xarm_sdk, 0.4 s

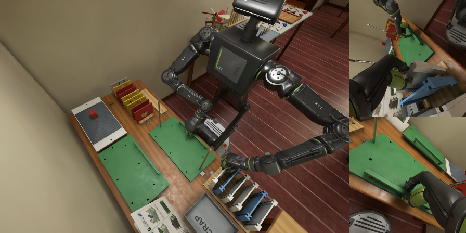R 345 49 36, -6 2 -100, 100 -1 -6, 10, tips 16 33 124, 24 58 126, 7 58 126, -10 43 56, -22 42 51. L 397 338 132, 40 -1 -92, 0 100 -1, 1, tips 15 -37 124, 24 -53 126, 7 -53 126, -10 -41 58, -21 -40 53. Base. Camera 779 336 939, -39 -42 -82, -76 64 4
right.set_servo_cartesian([344.8, 49.3, 35.7, -176.7, -1.2, 89.3])
right.set_gripper_position(91)
right.move_thumb(16.1, 32.7, 124.5)
right.move_index(24.4, 57.7, 125.6)
right.move_middle(6.7, 58.2, 125.5)
right.move_ring(-9.9, 43.1, 55.9)
right.move_little(-21.7, 41.6, 51.3)
left.set_servo_cartesian([397.3, 338.2, 132.3, -179.4, 23.6, -179.7])
left.set_gripper_position(12)
left.move_thumb(15.5, -36.9, 123.9)
left.move_index(24.0, -53.2, 125.7)
left.move_middle(6.9, -53.4, 125.6)
left.move_ring(-9.6, -40.8, 58.0)
left.move_little(-21.4, -40.4, 53.1)
base.move(0.0, 0.0, 0.0)

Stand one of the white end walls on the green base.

right.set_servo_cartesian([345.0, 48.8, 57.6, -176.7, -1.3, 89.3])
right.set_gripper_position(252)
right.move_thumb(14.6, 25.6, 124.4)
right.move_index(23.5, 68.0, 125.5)
right.move_middle(6.7, 69.2, 125.5)
right.move_ring(-9.9, 41.8, 61.3)
right.move_little(-21.7, 39.6, 55.3)
left.set_servo_cartesian([377.8, 311.7, 152.3, -179.3, 21.8, -180.7])
left.set_gripper_position(0)
left.move_thumb(16.3, -49.5, 119.5)
left.move_index(22.5, -47.2, 123.5)
left.move_middle(6.1, -46.7, 122.4)
left.move_ring(-10.6, -41.9, 56.5)
left.move_little(-21.5, -41.8, 50.5)
